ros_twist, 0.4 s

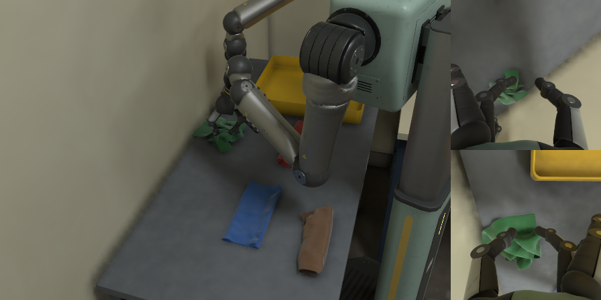R 596 -92 78, 1 0 -100, -92 -39 -1, 30, tips 0 -25 145, 23 102 130, 0 23 146, -23 100 132. L 479 131 137, 26 8 -96, 53 82 21, 31, tips 0 25 145, 23 -103 129, 0 -23 147, -23 -103 129. Base. Camera -328 1045 998, 53 -59 -61, -78 -62 -7

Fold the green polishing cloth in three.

right_twist: {linear: {x: 0.000, y: 0.001, z: -0.017}, angular: {x: 0.00, y: 0.00, z: 0.00}}
right_gripper: {position: 0.030}
right_thumb: {thumb_x: 0.000, thumb_y: 0.000, thumb_z: 0.000}
right_index: {index_x: 0.000, index_y: 0.000, index_z: 0.000}
right_middle: {middle_x: 0.000, middle_y: 0.000, middle_z: 0.000}
right_ring: {ring_x: 0.000, ring_y: 0.000, ring_z: 0.000}
left_twist: {linear: {x: 0.000, y: 0.000, z: -0.017}, angular: {x: 0.00, y: 0.00, z: 0.00}}
left_gripper: {position: 0.031}
left_thumb: {thumb_x: 0.000, thumb_y: 0.000, thumb_z: 0.000}
left_index: {index_x: 0.000, index_y: 0.000, index_z: 0.000}
left_middle: {middle_x: 0.000, middle_y: 0.000, middle_z: 0.000}
left_ring: {ring_x: 0.000, ring_y: 0.000, ring_z: 0.000}
cmd_vel: {linear: {x: 0.000, y: 0.000}, angular: {z: 0.000}}
